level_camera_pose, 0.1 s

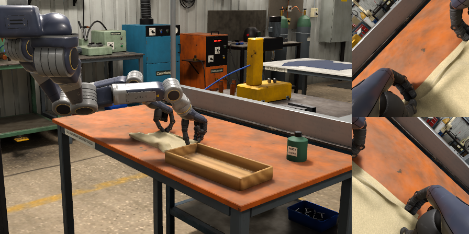R 61 485 1636, 1 100 0, 74 -1 68, 31, tips 14 23 124, 24 68 125, 6 69 125, -10 40 66, -21 40 59. L -49 487 1795, 1 100 0, -91 1 -42, 2, tips 17 -43 119, 23 -60 123, 6 -61 122, -10 -42 59, -22 -40 54. Base. Camera 499, 0 23 97, 100 0 0
R515621659501600500574499568031t500500500i500500500m500500500r500500500l500500500 L488622699501600500409501458002t500500500i500500500m500500500r500500500l500500500 B500500500

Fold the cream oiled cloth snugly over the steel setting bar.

R514622659500600500573500568023t501504500i500495500m500495500 L487622698500600500409500458000t500495499i500505499m500504500r500499498l500499499
